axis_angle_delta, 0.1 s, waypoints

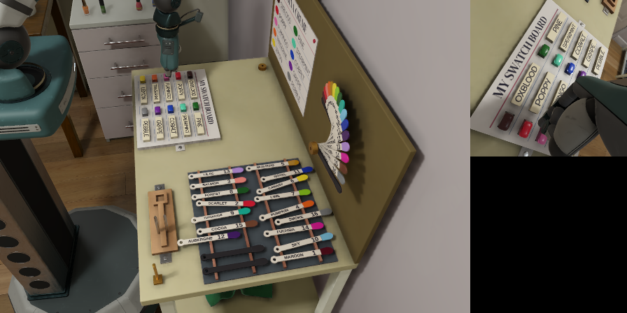R 393 282 863, 3 53 -85, -20 -83 -52, 0, tips 21 45 81, 17 48 125, 6 44 75. Base. Camera 444 -781 1633, 9 66 -75, 99 -12 2

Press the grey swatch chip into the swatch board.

position: -4.6 -5.3 -0.2; rotation: -0.58 0.49 -0.65 16.2; thumb: 0.0 0.0 0.0; index: 0.0 0.0 0.0; middle: 0.0 0.0 0.0
base: 0.0 0.0 0.0
